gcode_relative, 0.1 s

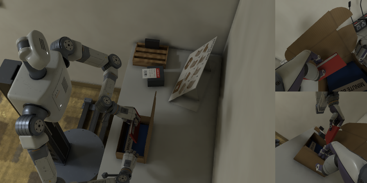R 473 -137 87, 1 43 -90, -1 90 43, 26, tips 15 26 124, 21 67 125, 4 67 125, -12 67 122, -28 69 109. L 471 27 200, 29 1 -96, -95 -6 -29, 6, tips 15 -36 124, 24 -56 125, 7 -57 125, -10 -42 56, -22 -42 51. Camera 686 -720 1793, -13 51 -85, 98 20 -3

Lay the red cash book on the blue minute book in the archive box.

T1 G91 G1 X0.0 Y0.0 Z0.0 A0.0 B0.0 C0.0 S23.8
T2 G91 G1 X0.3 Y-3.4 Z-0.7 A0.0 B-0.3 C-0.4 S0.0
